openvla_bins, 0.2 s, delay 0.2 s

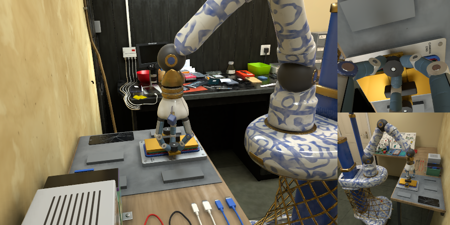R 15 94 769, 3 93 36, -84 -17 51, 24, tips 0 -21 146, 18 9 146, -14 13 146. Base. Camera 418, -3 -93 -36

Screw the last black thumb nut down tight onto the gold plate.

128 128 128 128 140 133 15 128 128 128 128 128 128 128 128 128 128 128 128
